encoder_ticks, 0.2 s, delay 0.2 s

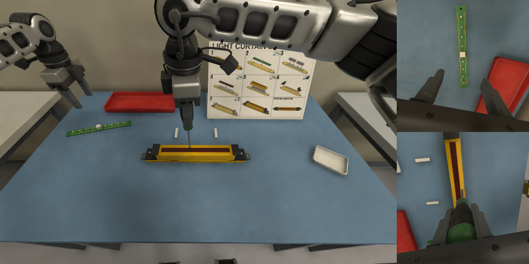R joints 97 13 -86 95 -82 95 -12, 396 13 216, 0 0 -100, -100 -9 0, 29. L joints 87 42 -81 52 84 -93 -83, 571 379 152, 0 0 -100, 100 -5 0, 63. Torso joints 462. Base. Head -2 49. Camera 118 -3 472, 66 -3 -75, -4 -100 0
3157,2197,1074,3133,1115,3130,1907,29,3033,2527,1125,2640,3003,985,1103,63,462,0,0,2048,2021,2602

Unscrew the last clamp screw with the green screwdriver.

3174,2303,1057,3230,1132,3119,2448,19,3033,2527,1125,2641,3003,985,1103,63,462,0,0,2048,2020,2602
